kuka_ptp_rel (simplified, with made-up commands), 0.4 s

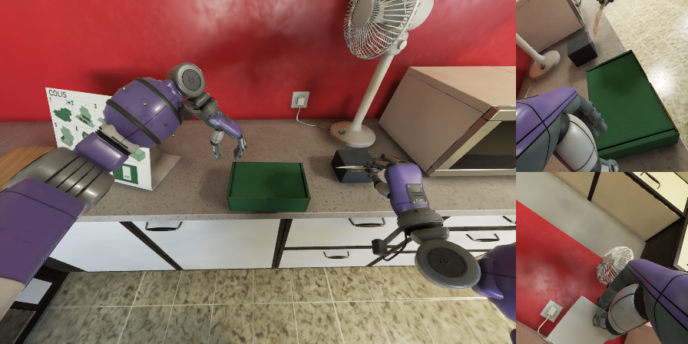R joints 44 86 -72 136 -62 -66 126, 440 -284 1076, 88 3 -48, 48 -1 88, 0, tips 15 44 124, 21 54 125, 4 55 125, -13 49 120. L joints 85 27 -53 75 82 -89 -36, 539 93 1036, -10 17 -98, -21 96 19, 40, tips 15 -19 124, 21 -74 125, 4 -74 125, -12 -75 122. Torso joints 491. Base. Head 0 46. Camera 134 0 1385, 69 0 -72, 0 -100 0

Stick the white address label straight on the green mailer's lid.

R: PTP_REL {A1 6.85, A2 -20.04, A3 -3.08, A4 0.79, A5 7.77, A6 -7.07, A7 -20.35}
R: SET_index({index_x -0.3, index_y -0.8, index_z -0.9})
R: SET_middle({middle_x 0.4, middle_y -1.1, middle_z -1.2})
L: PTP_REL {A1 5.23, A2 -9.32, A3 -2.77, A4 -17.21, A5 -0.73, A6 -2.09, A7 -9.03}
L: GRIP(39.7)
